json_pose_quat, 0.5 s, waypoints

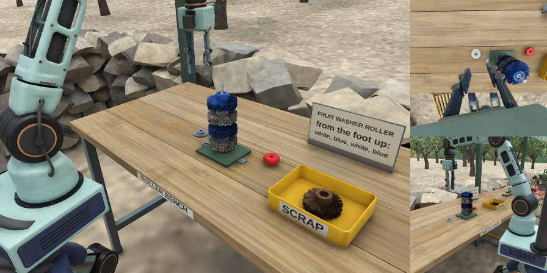R 556 -72 252, 0 0 -100, 4 -100 0, 46. Base. Camera -227 -634 523, 72 51 -48, 55 -83 -5
{"arm": {"position": [0.556, -0.072, 0.252], "rotation": [0.002, -1.000, -0.019, 0.002], "gripper": 0.046}, "base": [0.000, 0.000, 0.000]}

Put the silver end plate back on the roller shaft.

{"arm": {"position": [0.565, -0.058, 0.060], "rotation": [0.001, -0.996, -0.087, 0.003]}}
